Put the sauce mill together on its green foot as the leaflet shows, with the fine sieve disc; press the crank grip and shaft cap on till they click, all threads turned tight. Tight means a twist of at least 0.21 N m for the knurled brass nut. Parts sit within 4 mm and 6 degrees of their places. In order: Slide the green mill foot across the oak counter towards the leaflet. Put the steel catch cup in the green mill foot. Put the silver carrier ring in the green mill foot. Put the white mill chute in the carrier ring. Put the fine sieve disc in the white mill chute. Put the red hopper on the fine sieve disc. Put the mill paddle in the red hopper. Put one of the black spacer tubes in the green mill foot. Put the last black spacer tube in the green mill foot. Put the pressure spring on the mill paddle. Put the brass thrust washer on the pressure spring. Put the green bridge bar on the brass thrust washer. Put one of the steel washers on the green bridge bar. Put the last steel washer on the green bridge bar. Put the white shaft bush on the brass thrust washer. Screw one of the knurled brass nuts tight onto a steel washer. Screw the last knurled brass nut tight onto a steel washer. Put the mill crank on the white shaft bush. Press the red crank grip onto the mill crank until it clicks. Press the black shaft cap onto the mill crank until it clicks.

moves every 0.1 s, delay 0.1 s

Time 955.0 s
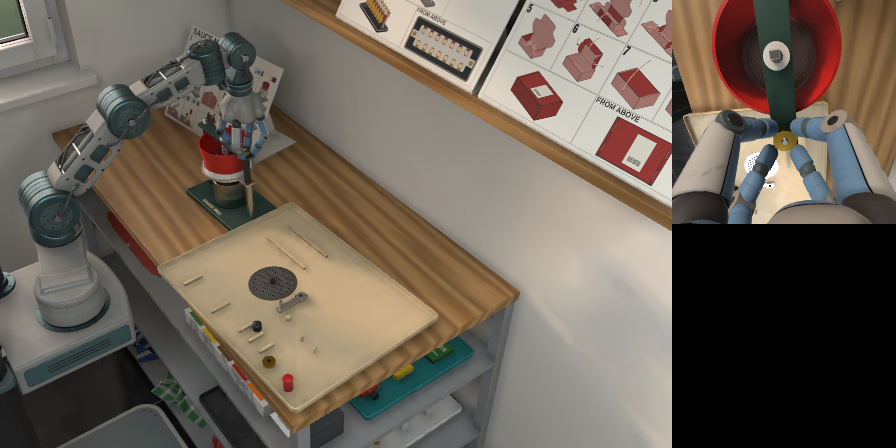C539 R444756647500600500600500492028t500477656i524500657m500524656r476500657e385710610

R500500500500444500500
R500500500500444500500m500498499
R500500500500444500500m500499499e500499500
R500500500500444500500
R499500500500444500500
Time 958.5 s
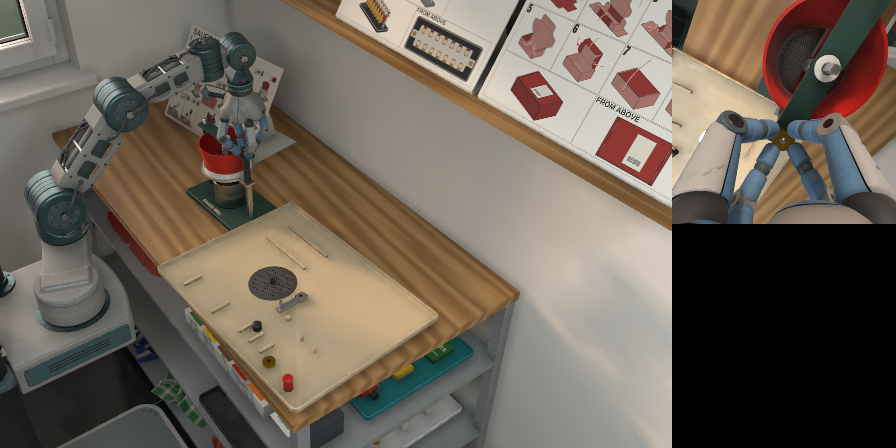C539 R445756647500600501594500534022t500479656i519500657m500520657r479500657e384704610

R500500499500514500500
R499500498
Ri476501486r526501486
R498500498500504500500t500515492i473501483m500476486r530501482
R498500498500515500500t500518491i470501481m500473484r533501480
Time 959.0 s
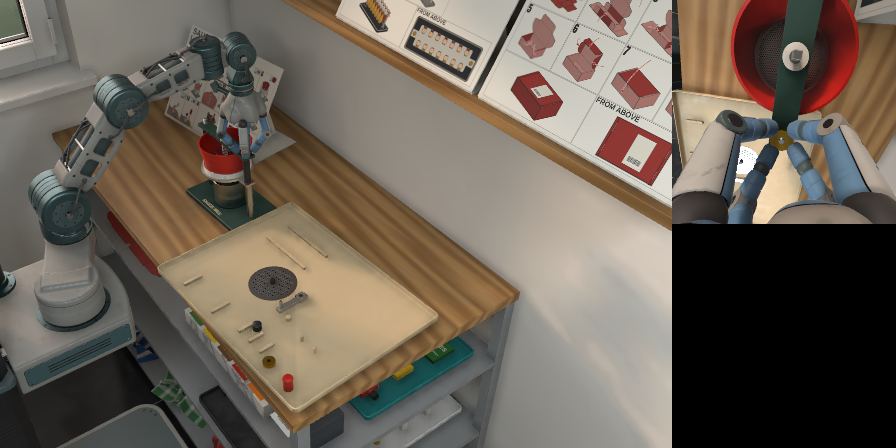C539 R445756647500600501600500507022t500477656i519500657m500519656r477500658e384703610

R498500498500525501500i469501480m500472483r533501479
R497499498500520501500t500519490i470501481m500474483r533501479
R497500499500509500500i470501480m500474484r533501479
R497500499
hold
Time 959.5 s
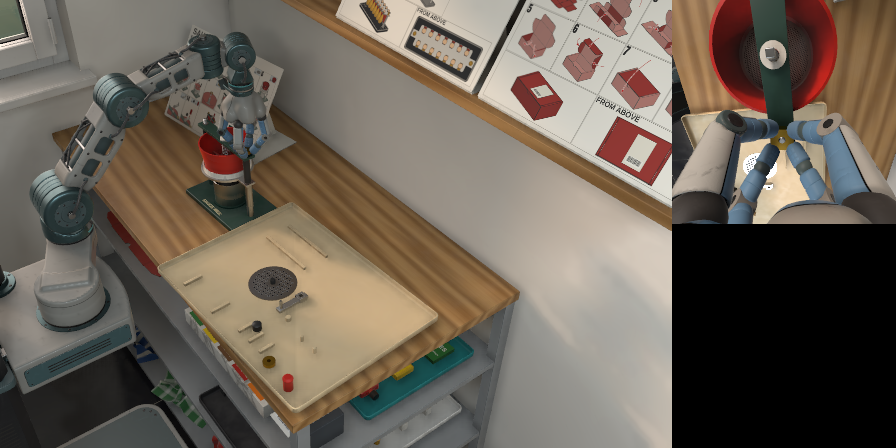C539 R445756647500600501598500482021t500478656i518500657m500518656r479500657e384703610

R498500499500503501500t500516492i470501481m499474484r531501481
R498500499500520501500t500515493i471501482m499476486r529501483
R498500499500539501500t500514493i473501483m499478487r527501484
R498500499500549501500t500513494i474501484r526501485
R498501499500551501500t500512495i474501485m499479488
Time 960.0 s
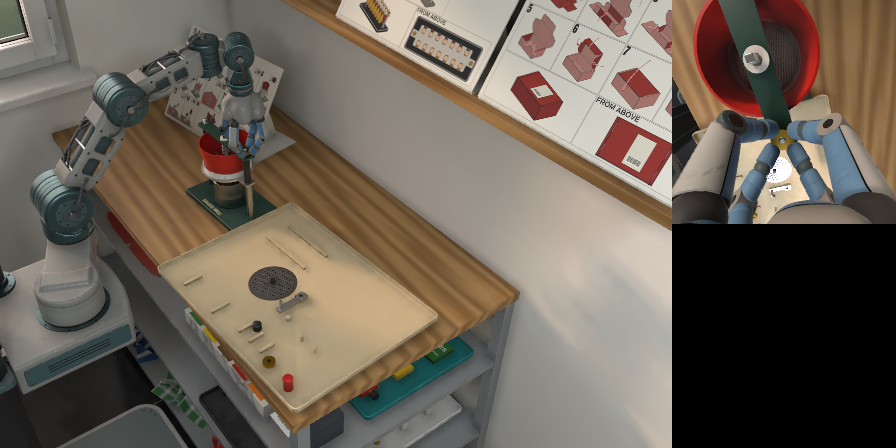C539 R445756647500600502589501455021t500479655i519500657m500518656r479500657e384702611

R498504500499551501500t500509496i478500488m500482489r522500488
R498505502499548501500i482500490m500486492
R499506502499531501500
hold
Rm500485491
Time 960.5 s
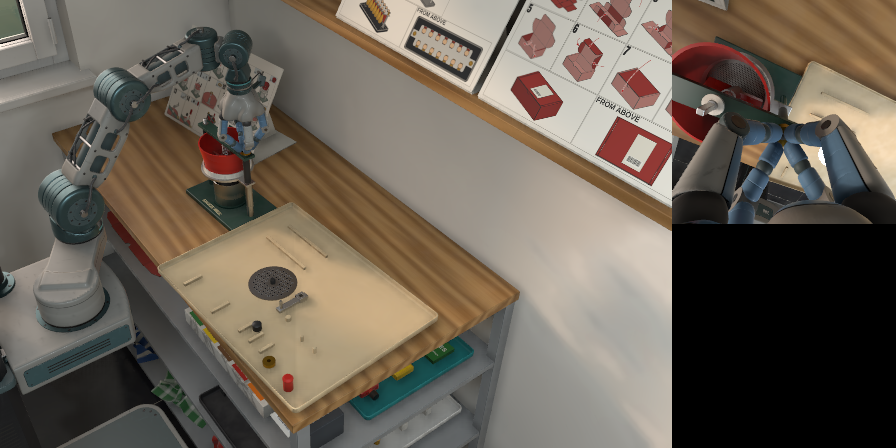C539 R445754647501600502530501405010t500484654i514500655m500513654r485500654e385700613

hold
Rr517500491
Rt500503499i489500494m500492495r511500495
Rt500495502i502500500m500504500r498500500
Rt500490504i512500503m500512503r490500503
Rt500489504i514500503m500514504r487500504
Rt500491503i516500505m500515505r485500505
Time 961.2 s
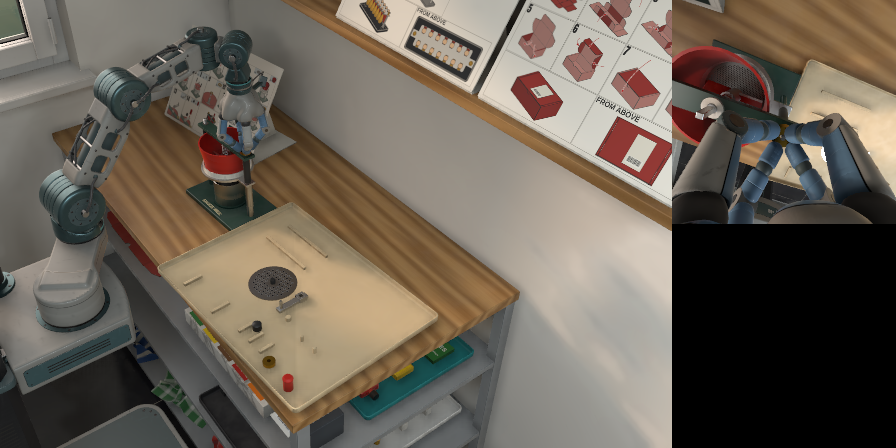C539 R445755647501600502528501404022t500478656i515500653m500518655r484500653e386700613

R500505501t500497501i517500506m500507502
Ri519500507m500502501r497500501
Rt500501500i521500508m500499500r501500500
Ri522500508
Ri522500507
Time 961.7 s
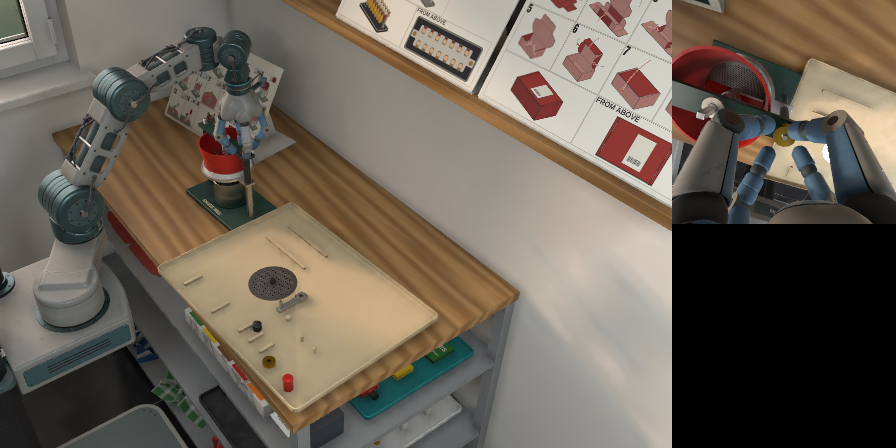C539 R444755647501600501527501404036t500473658i527500657m500527658r472500658e385700613

Ri499500500
Ri491500498
Ri489500497
R499500500
hold
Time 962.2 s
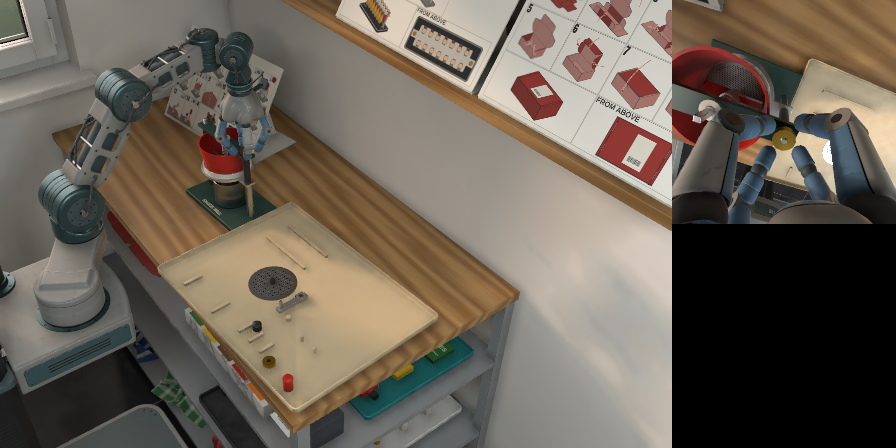C539 R444756647500600501528501404035t500473658i529500658m500527658r473500658e386701613

hold
Ri499500500
hold
R501500500t500506500i495500500m500494500r506500500
R502500500i495500500
R502501500t500506500i495500500m500494500r506500500
R501501500499501500500t500504500i495500500m500494500r506500500
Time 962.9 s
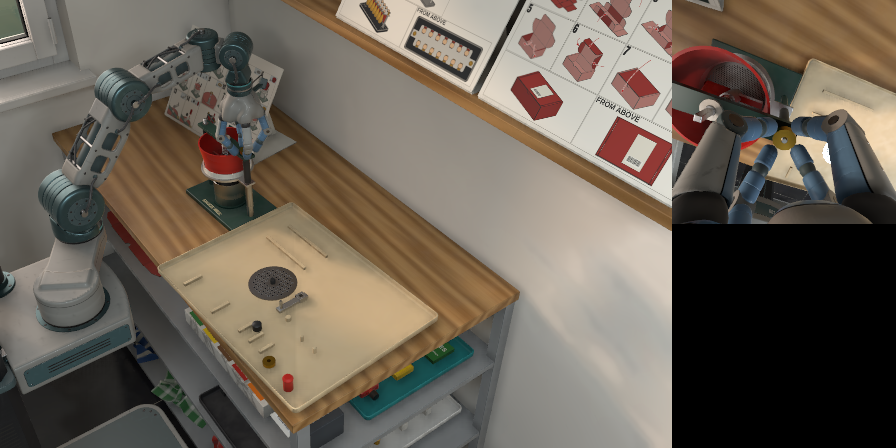C539 R445756647500600501528501404027t500477658i524500658m500523658r476500658e386701613

Rt500501499i495500499m500499499r501500499
Rt500506497i493500497m500492496r507500496
Rt500514492i482500490m500480489r520500489
Rt500521489i472500483m500470482r531500482
Rt500523488i469500481m500467480r533500480
